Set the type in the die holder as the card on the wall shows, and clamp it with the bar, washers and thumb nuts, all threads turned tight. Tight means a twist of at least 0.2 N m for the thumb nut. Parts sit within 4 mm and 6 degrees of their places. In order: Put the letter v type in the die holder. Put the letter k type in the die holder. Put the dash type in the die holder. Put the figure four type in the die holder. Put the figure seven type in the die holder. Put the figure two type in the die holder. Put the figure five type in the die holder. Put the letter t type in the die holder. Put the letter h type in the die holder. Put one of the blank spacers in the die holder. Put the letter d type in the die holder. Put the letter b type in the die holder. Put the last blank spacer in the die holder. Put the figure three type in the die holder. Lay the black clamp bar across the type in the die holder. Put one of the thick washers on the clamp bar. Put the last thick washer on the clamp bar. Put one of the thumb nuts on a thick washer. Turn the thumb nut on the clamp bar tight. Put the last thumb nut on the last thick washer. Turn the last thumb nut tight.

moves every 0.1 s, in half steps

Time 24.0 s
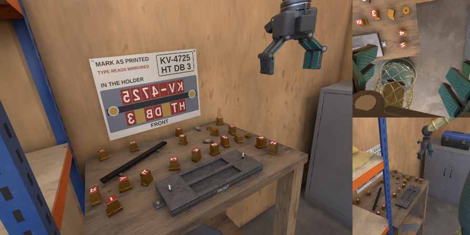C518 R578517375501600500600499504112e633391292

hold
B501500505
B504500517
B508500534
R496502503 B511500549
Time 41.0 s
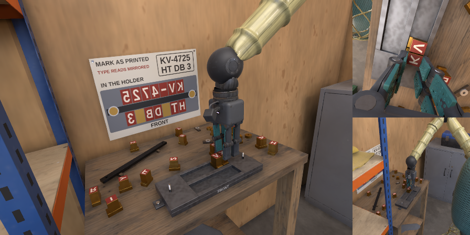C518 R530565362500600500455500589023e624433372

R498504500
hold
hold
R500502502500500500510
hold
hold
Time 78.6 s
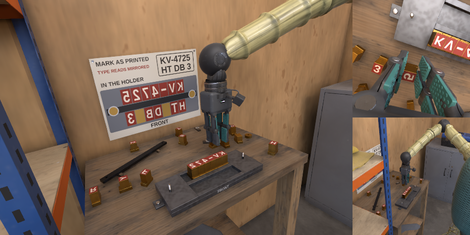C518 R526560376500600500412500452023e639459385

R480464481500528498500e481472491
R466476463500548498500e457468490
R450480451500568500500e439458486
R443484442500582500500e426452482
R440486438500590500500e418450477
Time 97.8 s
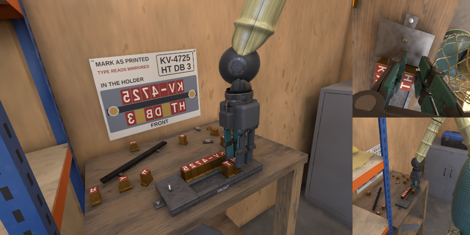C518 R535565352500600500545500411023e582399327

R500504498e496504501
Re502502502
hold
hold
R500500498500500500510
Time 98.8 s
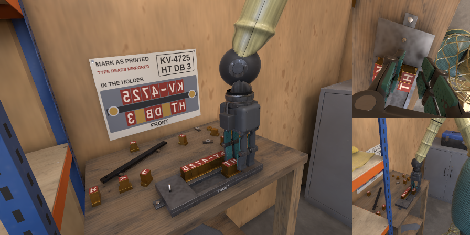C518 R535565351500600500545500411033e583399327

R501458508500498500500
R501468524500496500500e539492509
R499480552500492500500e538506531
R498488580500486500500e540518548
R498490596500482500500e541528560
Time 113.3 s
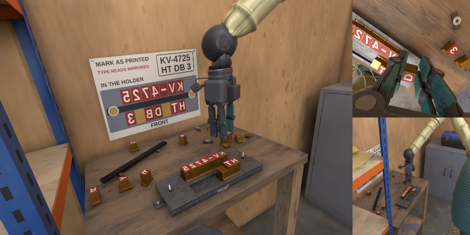C518 R527552366500600500563500578023e623420362

R461502428500404500500e478530527
R459502426498404500500e473530525
R461502428498406500500e469530524
R464504433500410500500e467530522
R468506439500418502500e465528520
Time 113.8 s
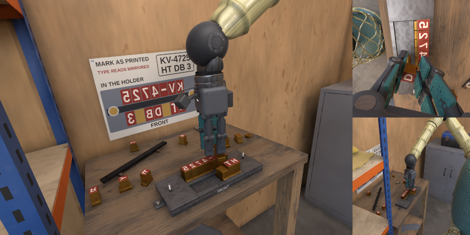C518 R516553347501600501480499598023e615428369

R474510452498438502500e470524516
R484510470498460500500e476518511
R492506485500480500500e489510507
hold
hold
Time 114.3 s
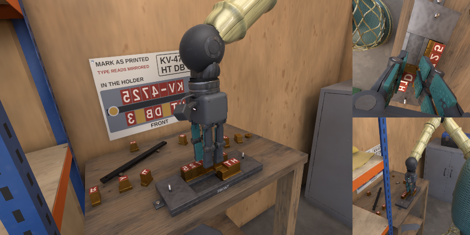C518 R513555341500600501455500589023e610432371

hold
R500514500
R500530500
R502534500
R502530500
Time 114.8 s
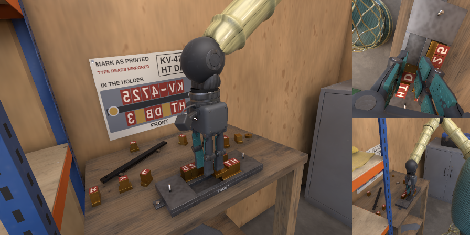C518 R513561341500600501455500589023e607433372

R502522500
R502514500
R502512500e499510506
R502510500
R502510500
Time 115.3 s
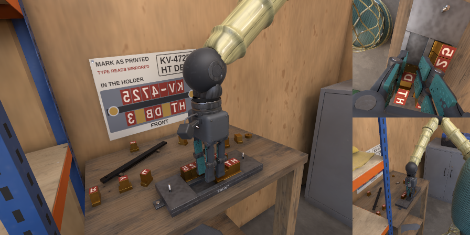C518 R514565341500600501455500590023e606436373

R502508498
hold
hold
hold
R502504500500500500510
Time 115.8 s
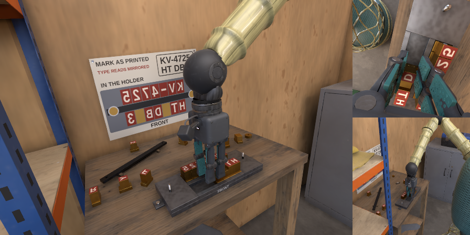C518 R514566341500600501455499590023e605436373

hold
hold
hold
R498486498
R498464498
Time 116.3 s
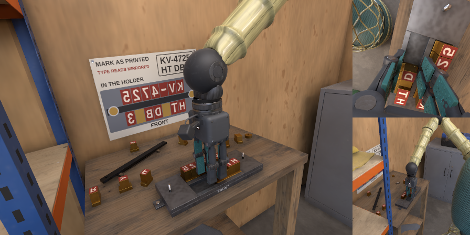C518 R514564341500600501455499589033e605436373

R499456506500508500500
R498468518500520500500e521490497
R493482535498540500500
R487490555498564500500
R483490568500580500500e498482486
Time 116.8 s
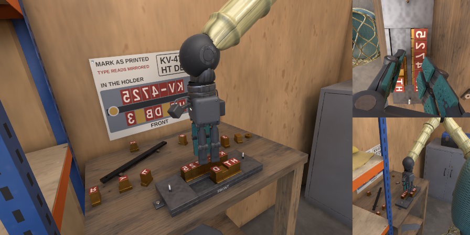C518 R512557351500600500492500600033e609431371

R482492574500588500500e494484487
R483494581500592500500e488482484
R483496583500594500500e482482484
R483498581500594498500e474482483
R483500581502594498500e470484484
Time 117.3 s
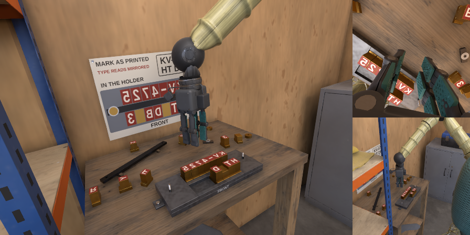C518 R508556373501600499572500569033e606427367

R483502581502594500500e466488483
R483504581502594500500e462490483
R483504581500594500500e457494486
R482508578500594500500e453498488
R484510577502590500500e451502488
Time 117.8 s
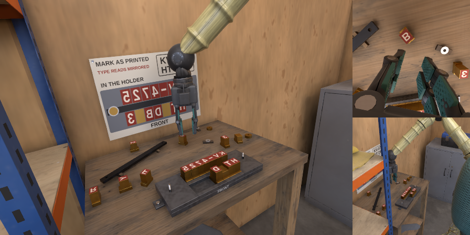C518 R504558395500600499599500487033e595426364

R484512573502584498500e451506490
R488512561502570500500
R490516543502550500500
R495514524500530500500
R499506508500512500500
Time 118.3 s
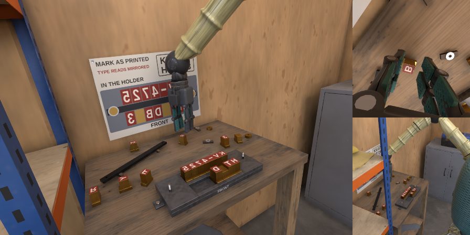C518 R501561407500600500581500441033e585428363

hold
hold
hold
hold
R498514500
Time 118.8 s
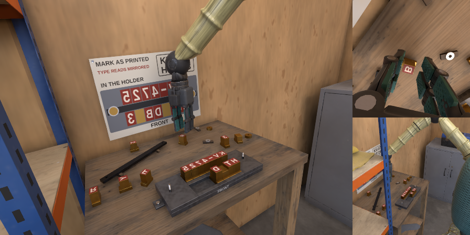C518 R502561407500600500581500441033e585428362

R498526500
R498530500
R500524502
R502516500
R500510498
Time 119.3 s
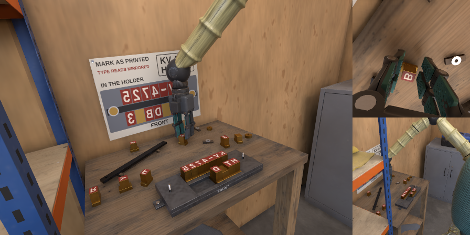C518 R502568407500600500581500441033e582431364

Re501504504
hold
R500500500
hold
R500500500500500500466
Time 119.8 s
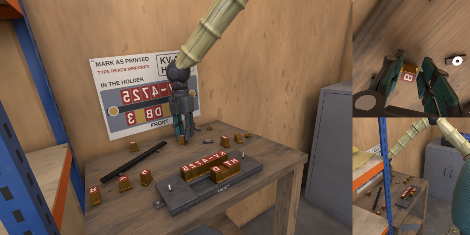C518 R501568407500600500581500442033e582432364

hold
hold
hold
R500496500
R500482500
R500466500
